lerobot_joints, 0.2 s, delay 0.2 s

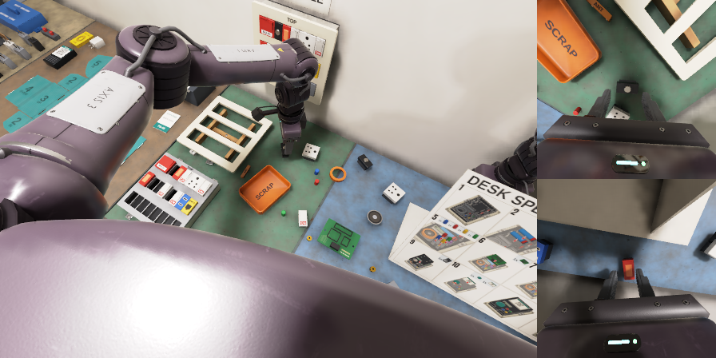R joints 85 45 -123 58 -56 16 108, 549 -428 62, 0 1 -100, -1 100 1, 33. L joints 79 12 -107 54 -68 1 68, 573 103 64, 0 0 -100, 92 40 0, 56. Torso joints 841. Base. Camera 118 17 712, 44 14 -89, 30 -95 0
{"right_j1.pos": 85.2, "right_j2.pos": 45.2, "right_j3.pos": -122.7, "right_j4.pos": 57.7, "right_j5.pos": -56.4, "right_j6.pos": 15.6, "right_j7.pos": 107.8, "right_grip.pos": 30, "left_j1.pos": 78.5, "left_j2.pos": 12.2, "left_j3.pos": -106.6, "left_j4.pos": 54.3, "left_j5.pos": -68.0, "left_j6.pos": 1.4, "left_j7.pos": 67.7, "left_grip.pos": 51, "t1.pos": 840.7, "forward.pos": 0.0, "left.pos": 0.0, "turn_left.pos": 0.0}

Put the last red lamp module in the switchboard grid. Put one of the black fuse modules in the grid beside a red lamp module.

{"right_j1.pos": 81.8, "right_j2.pos": 42.8, "right_j3.pos": -122.3, "right_j4.pos": 54.5, "right_j5.pos": -54.3, "right_j6.pos": 15.5, "right_j7.pos": 108.1, "right_grip.pos": 30, "left_j1.pos": 76.0, "left_j2.pos": 10.7, "left_j3.pos": -107.8, "left_j4.pos": 50.5, "left_j5.pos": -65.6, "left_j6.pos": 1.6, "left_j7.pos": 65.5, "left_grip.pos": 51, "t1.pos": 840.7, "forward.pos": 0.0, "left.pos": 0.0, "turn_left.pos": 0.0}
